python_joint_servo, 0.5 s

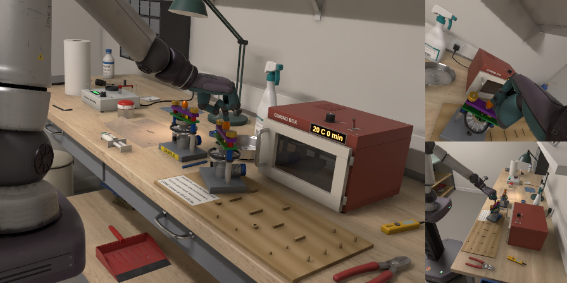R joints -41 13 -18 115 -86 33 120, 562 103 181, 39 -7 -92, 84 -38 38, 0, tips 21 44 81, 17 47 124, 6 44 74, -10 40 67, -22 39 60. Torso joints 665. Base. Camera -97 -702 456, 58 75 -31, 80 -59 7
arm.servo_j([-0.708, 0.231, -0.316, 2.013, -1.509, 0.570, 2.095])
arm.gripper.move(0.000)
arm.move_thumb(0.021, 0.044, 0.081)
arm.move_index(0.017, 0.047, 0.124)
arm.move_middle(0.006, 0.044, 0.074)
arm.move_ring(-0.010, 0.040, 0.067)
arm.move_little(-0.022, 0.039, 0.060)
torso.move(0.665)
base.move(0.000, 0.000, 0.000)

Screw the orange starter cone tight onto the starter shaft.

arm.servo_j([-0.709, 0.255, -0.317, 2.027, -1.541, 0.562, 2.143])
arm.move_index(0.017, 0.045, 0.123)
arm.move_middle(0.006, 0.043, 0.075)
